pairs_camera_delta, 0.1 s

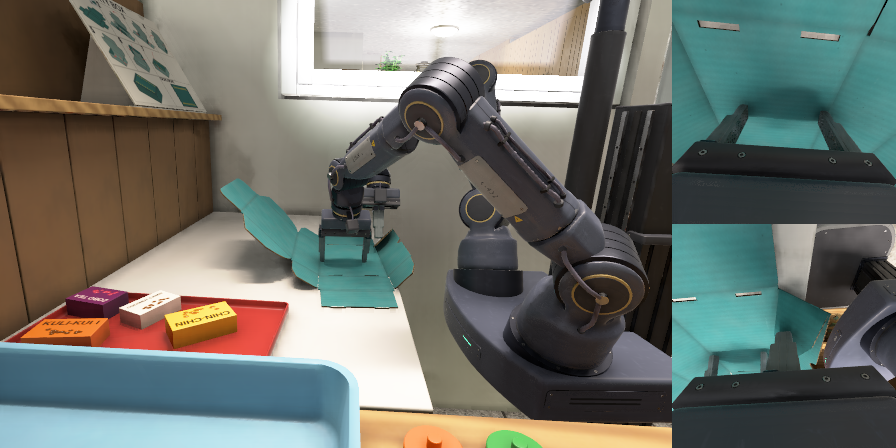R 113 26 1020, -1 98 -18, 100 2 4, 0. L 18 78 932, -4 84 54, -100 -2 -4, 92. Base. Camera 323, 3 -97 -25

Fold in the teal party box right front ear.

R: position x=+6 y=-41 z=+5 grip=+1 | L: position x=+3 y=+12 z=+3 rotation rx=-0.5 ry=-0.1 rz=-0.1 grip=+1 | base forward=+0 left=+0 turn_left=+0.0
